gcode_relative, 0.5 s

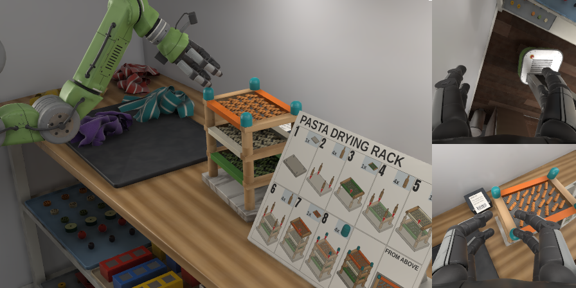R 519 -485 282, 46 -57 -69, -77 -64 1, 37, tips 18 -26 146, 18 26 147, -18 24 145, -18 -27 146. L 244 438 68, 0 0 -100, 0 -100 0, 126, tips 18 74 147, 18 -74 147, -18 -74 147, -18 74 147. Base. Camera -744 -1438 803, 73 55 -41, 58 -81 -5

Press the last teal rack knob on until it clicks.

T1 G91 G1 X-3.3 Y1.1 Z11.4 A0.0 B0.0 C0.0 S37.0
T1 M100 (middle) 0.0 4.3 2.2
T2 G91 G1 X0.4 Y-0.2 Z0.0
